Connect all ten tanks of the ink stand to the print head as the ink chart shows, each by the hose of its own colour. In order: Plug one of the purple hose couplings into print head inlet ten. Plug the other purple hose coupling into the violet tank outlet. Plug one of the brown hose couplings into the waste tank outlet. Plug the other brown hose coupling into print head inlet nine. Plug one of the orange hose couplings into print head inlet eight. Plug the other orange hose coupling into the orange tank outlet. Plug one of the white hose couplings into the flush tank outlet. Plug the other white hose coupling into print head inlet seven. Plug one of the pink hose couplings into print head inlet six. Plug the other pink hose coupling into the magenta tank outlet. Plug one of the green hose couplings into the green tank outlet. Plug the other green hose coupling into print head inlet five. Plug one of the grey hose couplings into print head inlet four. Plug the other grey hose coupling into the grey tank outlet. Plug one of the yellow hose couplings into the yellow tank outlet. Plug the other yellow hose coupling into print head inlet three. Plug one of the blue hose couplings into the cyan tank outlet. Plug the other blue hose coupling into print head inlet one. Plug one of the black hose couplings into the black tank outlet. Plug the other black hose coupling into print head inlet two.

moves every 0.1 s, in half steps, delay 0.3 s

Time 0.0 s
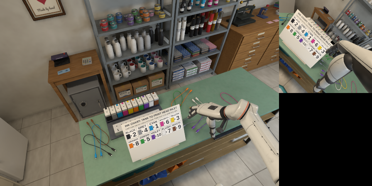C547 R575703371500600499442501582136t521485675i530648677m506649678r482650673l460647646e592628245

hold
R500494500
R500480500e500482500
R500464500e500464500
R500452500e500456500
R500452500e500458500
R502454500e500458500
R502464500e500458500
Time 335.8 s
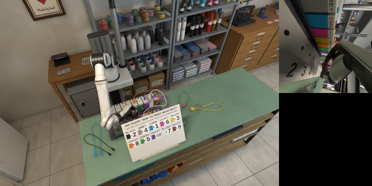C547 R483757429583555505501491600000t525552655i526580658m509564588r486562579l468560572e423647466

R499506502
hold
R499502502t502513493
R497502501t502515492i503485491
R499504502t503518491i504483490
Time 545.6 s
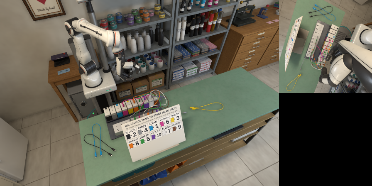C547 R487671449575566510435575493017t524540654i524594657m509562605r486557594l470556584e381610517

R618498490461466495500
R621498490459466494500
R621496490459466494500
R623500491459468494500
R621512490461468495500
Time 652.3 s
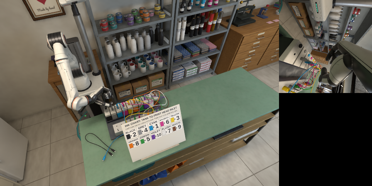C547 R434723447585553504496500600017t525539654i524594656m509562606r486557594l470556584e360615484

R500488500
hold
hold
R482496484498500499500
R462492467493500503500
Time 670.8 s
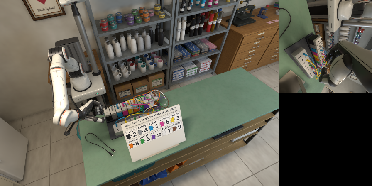C547 R427713400577563511466527590017t524540655i524594657m509562605r486557594l470556585e365629460

R489488472459482529500
R488492474459480529500
R490494475459478531500
R490496475461478530500
R488498474462478531500
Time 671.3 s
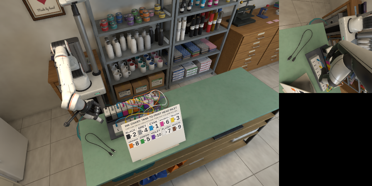C547 R423711391558581495442546567017t524540655i524594657m509562605r486557594l470556585e368623469

R485502474462478531500
R488508474463474529500
R489514477466472528500
R488522478467470531500
R490528482469468531500
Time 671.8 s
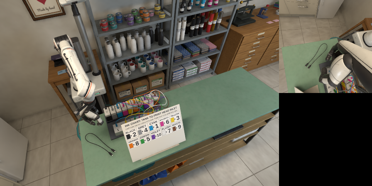C547 R419711383538589475418545535017t524540655i524594657m509562605r486557594l470556585e371620478

R492534486472466527500
R491538488474462526500
R493542493477458526500
R492544498478458524500
R494548501482456522500
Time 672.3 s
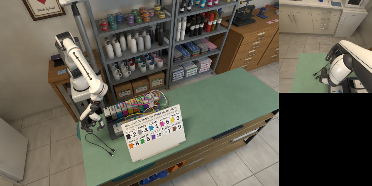C547 R416719376526588460404526495017t524540655i524594657m509562605r486557594l470556585e373618484

R496554502486454519500
R494560501489452514500
R494568501493450512500
R497580498499450509500
R499592497506452506500
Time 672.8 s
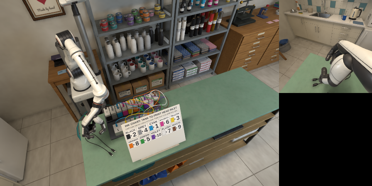C547 R416731374526586457412503453017t524540655i524594657m509562605r486557594l470556585e373617486

R500596496507466504500
R503590495506482501500
R508576495
R507558497
R502532501
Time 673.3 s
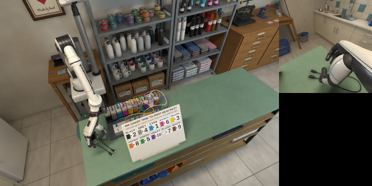C547 R417754373535589471437499422017t524540655i524594657m509562605r486557594l470556585e373620479

hold
R496498502
hold
hold
hold
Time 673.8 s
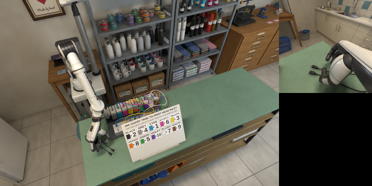C547 R418764372536589472438500421017t524540655i524594657m509562605r486557594l470556585e378626470

R513512487501500503500t500505500i500495500
R530526474502498504500t501506498i501494498m500500499r500500498l500500499
R536538468502498504500t500501500i500498500m499500500r499500500l500499500
R532538471502500504500t500501499i500497499l500500499
R523536479t501507497i502491496m500500497r500500497l500501498
R514532490t500499500i500500501m500500501r500500501l501500500
R504522498t501505499i501495499m500500499r500500498l501500499
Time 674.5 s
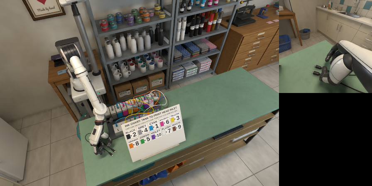C547 R424770367534590474439500421010t525544654i525589656m509562605r486557593l470555584e383631465

R498512499t499497503i498505503m500500502r500500502l500500502
R494504494l500500501
R489502491
R485500486t500498500i500501500
R481502481
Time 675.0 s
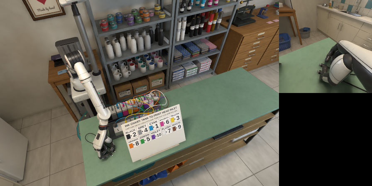C547 R427778364533591474439500421005t525547653i526585655m509561604r486557592l470556583e387638460

R479504477
R478502475
R478500475
R480500478
R487498487
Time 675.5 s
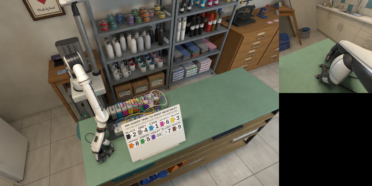C547 R424779359533591474439500421010t524544655i525589656m509561605r486557594l470555585e386639457

R496498500
R505498510
R509498515
R509500512
R503506507
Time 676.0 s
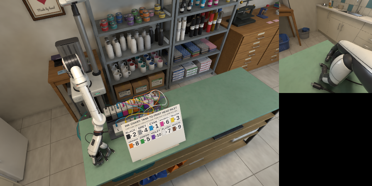C547 R420779355533591475439500421010t525544655i525589656m509561605r486557594l470555585e384640455

hold
R499500502
hold
hold
hold
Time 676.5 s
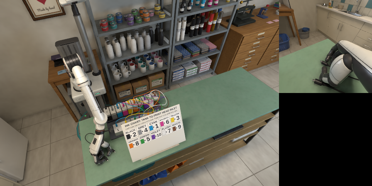C547 R422780357533591474439500421010t525544655i525589656m509561605r486557594l470555585e385641456

hold
Rt500504500i500497500
Rt500506500i501495500
R499500502
Ri501495500
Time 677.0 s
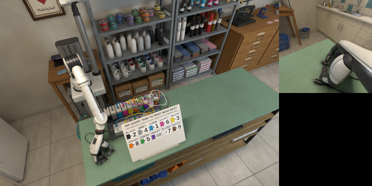C547 R422780357533591474439500421010t525544655i525589656m509561605r486557594l470555585e385640456

Rt500502500i500495500
Rt500502500i500495500
Rt500503500i499500500
Rt500506497i501493496m500501499r500500498l501500499
Rt502515492i503484491m500500496r500500496l501500496
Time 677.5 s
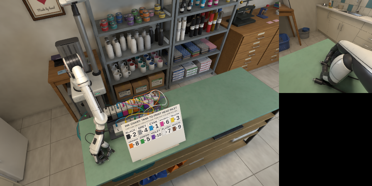C547 R422780357533591474439500421000t525550655i526582657m509561605r486557594l470555585e385641456

Rt503521488i505477486m500500495r500500496
Ri504480488m500500495r500500496l501501496
Rt503522488i504478487m500500495r500500496l501501496
Rt503521489i504480488m500500496r500500496
Rt502516492i502483491m500500496r500501496l500501497
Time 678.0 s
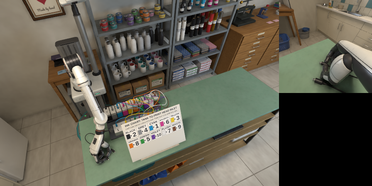C547 R422780357533591474439500421000t524552654i526580656m509562601r486557590l470556581e385641456

Rt502512494i501487493m500500496r500501496l500501497
Rt502509495i502490495m500500496r500501496l500501497
Rm500500496r500501496l500501497
Rt502510495m500501496r499501497l500501497
hold
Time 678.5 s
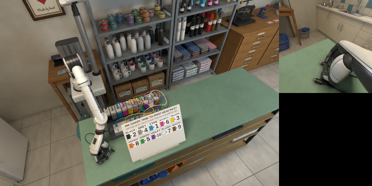C547 R422780357533591474439500421000t524552654i526579656m509562594r486558584l470557576e385641456

Rt502511495i502489494m500502498r499502498l500501499
Rt502512495
R497496501t502513494i502487493r500502499
R496488502t502514494r500502499
R494478501i502486493
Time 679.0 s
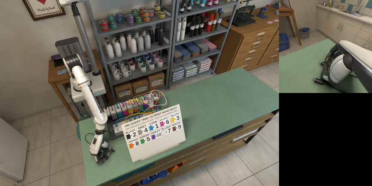C547 R422780357533591474439500421000t524552654i526579656m509563589r486559580l469559572e385641456

R493466500t503515493
R490458501i503485492
R488448500t503516492
R487442502i503484491
R486432501t504519491i504482490
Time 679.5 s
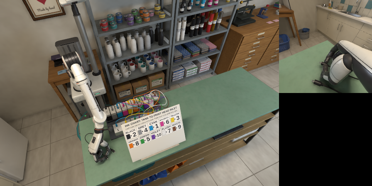C547 R421775357533591474439500421000t524552654i526579657m509564589r486561579l469559572e384638457

R484426499t504520490i504481489
R484426499t504522488i505479487
R484428499503502499500t504523487i505478486
R484438499507506497500
R485448498511512493500
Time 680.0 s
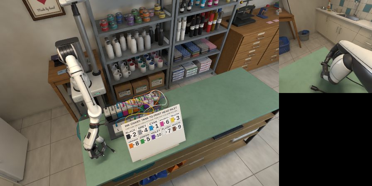C547 R418758357533591474439500421000t524552655i526579657m509564589r486561579l469559572e378629465

R486456496514516490500
R486454496516518489500
R485448498520522487500
R482442498524526484500
R480440497529530480500
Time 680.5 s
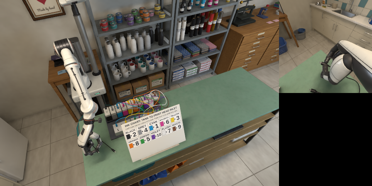C547 R414743356536591478431510428000t524552654i526579657m509564589r486561579l469559572e372623472

R482438496531534477500
R480438495534536476500
R482442496534536476500
R482444496534536476500
R482446496534536476500
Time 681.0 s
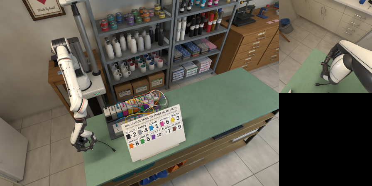C547 R410728356547587487419537456000t524552654i526579657m509564589r486561579l469559572e368622473

R483448494534536476500
R484450495535536474500
R484452495535536474500
R483452494532536475500
R483452494532538475500
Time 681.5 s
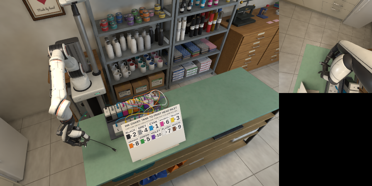C547 R407712354562578493422562500000t524552654i526579657m509564589r486561579l469559572e365626464

R484454495534538476500
R487456494535536474500
R488456493533536473500
R486456492532536475500
R487454494533538473500
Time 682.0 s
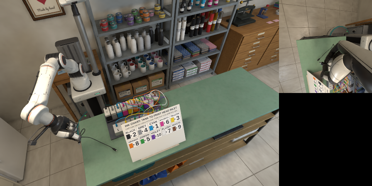C547 R404698352575565489445571544000t524552654i526579657m509564589r486561579l469559572e361634453

R490454494533538473500
R490452494532538475500
R490450494534536476500
R491448495533536473500
R491448495533538473500
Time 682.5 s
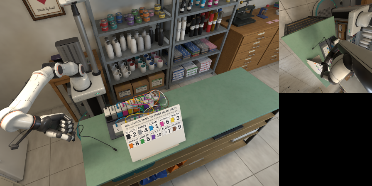C547 R402685349583552479482561577000t524552654i526579657m509564589r486561579l469559572e354644443

R492444498532538475500
R492438498532538475500
R493434496532538475500
R495430497529538476500
R496428500528536477500
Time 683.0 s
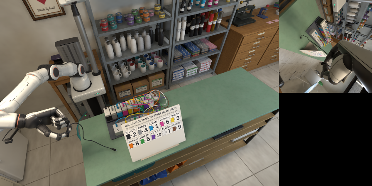C547 R401669346583542464522534591000t524552654i526579657m509564589r486561579l469559572e348646442

R496426502524530480500
R497432501517522484500
R497442501508514491500
R499450502
R499456502
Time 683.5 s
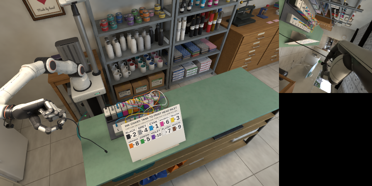C547 R400650345578538450553503585000t524552654i526579657m509564589r486561579l469559572e344638449

R500468500500500500500
R500482500
hold
hold
hold
